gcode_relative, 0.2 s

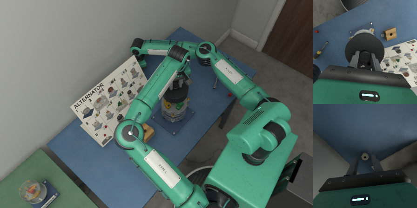R 800 -291 46, 0 0 -100, -84 54 0, 42. L 479 -163 304, 1 1 -100, 60 80 2, 35. Camera 146 429 1306, 30 -40 -87, -82 -58 -2

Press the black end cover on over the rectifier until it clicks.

T1 G91 G1 X0.1 Y0.3 Z0.0
T2 G91 G1 X0.2 Y-2.5 Z-26.9 A-0.1 B-0.2 C-0.9 S25.1
